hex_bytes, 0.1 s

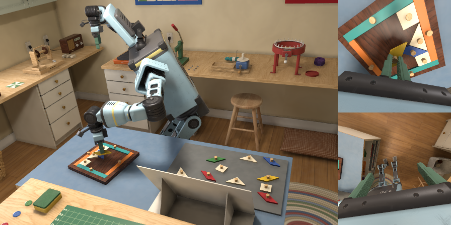R -505 524 1953, 0 100 0, -11 0 99, 110. L -419 889 1272, 1 100 0, -28 0 96, 13. Base. Camera 971, -4 48 88, 100 8 0

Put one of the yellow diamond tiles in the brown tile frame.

80080080080080080000088284C86180280A819FEF800800800
